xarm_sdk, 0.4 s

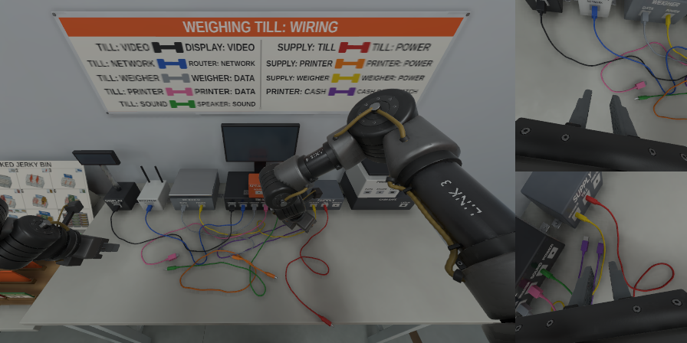R 523 -151 103, 32 -35 -88, -74 -68 0, 25. L 408 424 150, 41 -7 -91, -17 -99 0, 30. Base. Head 0 42. Camera 133 0 687, 74 0 -67, 0 -100 0
right.set_servo_cartesian([522.8, -150.5, 102.7, 179.8, -28.5, -47.4])
right.set_gripper_position(192)
left.set_servo_cartesian([407.6, 424.4, 150.3, -179.8, -24.8, -9.9])
left.set_gripper_position(231)
base.move(0.0, 0.0, 0.0)
head.move(0.0, 42.2)

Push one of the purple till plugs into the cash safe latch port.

right.set_servo_cartesian([583.5, -149.6, 66.5, 180.1, -24.8, -63.5])
left.set_servo_cartesian([408.0, 424.5, 150.0, -179.8, -24.8, -9.9])
